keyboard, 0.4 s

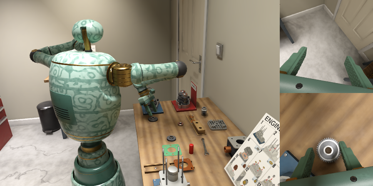R 46 635 1256, 37 90 -23, -54 1 -84, 51. L -391 385 1760, 43 72 55, 78 1 -62, 79. Base. Camera 691, -2 37 93, 100 6 0

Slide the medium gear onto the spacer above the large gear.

R> a1 f22 l1 x14
